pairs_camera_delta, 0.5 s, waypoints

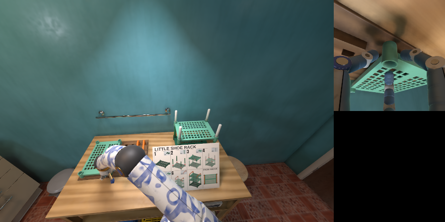R -398 413 768, -25 59 76, -96 -5 -28, 43, tips 0 -29 147, 26 15 147, -26 14 147. Base. Camera 826, 0 -83 -56

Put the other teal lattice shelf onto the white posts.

position x=+0 y=+6 z=+4 rotation rx=+0.1 ry=-0.1 rz=+0.1 grip=-1 thumb thumb_x=+0 thumb_y=+1 thumb_z=-1 index index_x=+0 index_y=+0 index_z=+0 middle middle_x=+0 middle_y=+1 middle_z=+0 | base forward=+0 left=+0 turn_left=+0.0
